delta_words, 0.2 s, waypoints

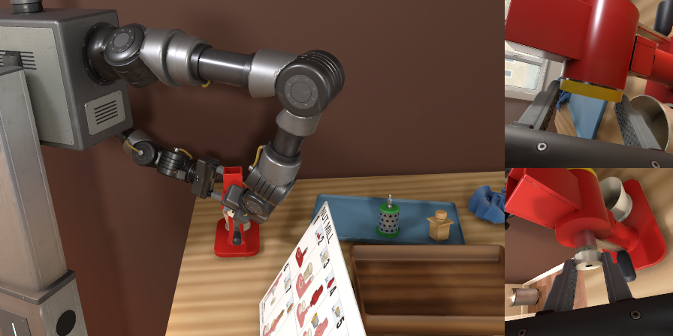R -73 620 1168, -37 57 74, 84 54 1, 30. L -77 624 1305, 88 24 -42, -26 97 -1, 64. Base. Camera 769, -2 40 92, 100 4 0

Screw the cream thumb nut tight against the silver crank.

R right 2 down 1 away 1 cw 1 tipleft 11 close 30 L near 3 cw 1 close 10 B500500501
